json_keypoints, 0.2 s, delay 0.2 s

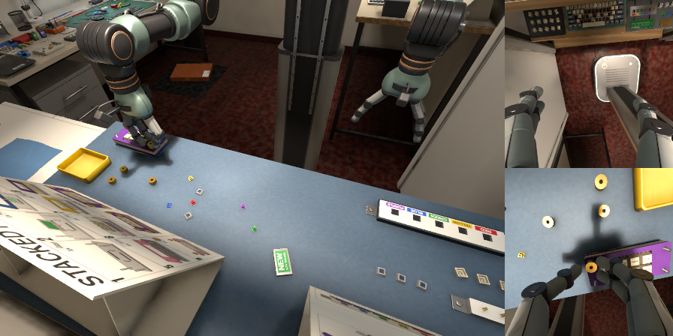R 421 -273 56, 0 0 -100, -18 -98 0, 20, tips 0 -19 145, 12 18 147, -12 18 147. L 173 263 62, -1 -1 -100, -13 -99 1, 126, tips 0 75 145, 12 -74 147, -12 -74 147. Base. Camera 757 152 471, -61 -27 -75, -37 93 -3
{"right": {"points": [420.6, -273.7, 175.8, 424.2, -253.5, 55.9, 416.8, -293.2, 55.8], "thumb": [0.0, -19.1, 145.0], "index": [11.5, 18.4, 146.6], "middle": [-11.5, 18.4, 147.0]}, "left": {"points": [173.9, 264.1, 182.1, 163.4, 190.8, 62.7, 182.6, 335.6, 61.5], "thumb": [0.0, 75.2, 145.4], "index": [11.5, -74.1, 146.5], "middle": [-11.5, -74.1, 146.5]}, "base": [0.0, 0.0, 0.000]}

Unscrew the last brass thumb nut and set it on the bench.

{"right": {"points": [423.0, -275.4, 175.2, 441.1, -265.7, 55.2, 404.9, -284.4, 55.1], "thumb": [0.0, -19.9, 145.9], "index": [11.5, 18.8, 146.9], "middle": [-11.5, 18.7, 147.1]}, "left": {"points": [173.8, 263.8, 182.2, 163.4, 190.6, 62.7, 182.5, 335.4, 61.6]}, "base": [-0.1, 0.0, 0.000]}
